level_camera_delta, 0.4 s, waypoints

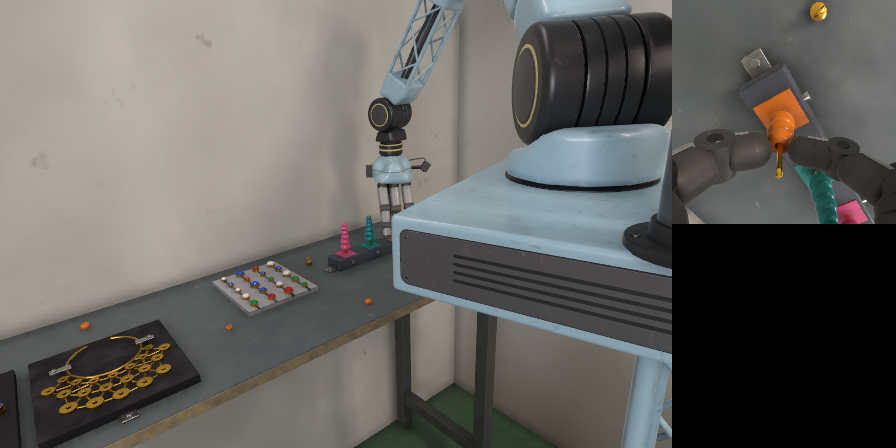R 125 374 1142, -1 100 0, 5 0 -100, 11, tips 0 -21 158, 30 95 177, 0 13 160, -30 98 175. Base. Camera 457, -2 31 95, 100 7 0

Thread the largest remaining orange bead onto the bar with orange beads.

R490465494500502500513t500493500i500517491m500510500r500515491 B500500500
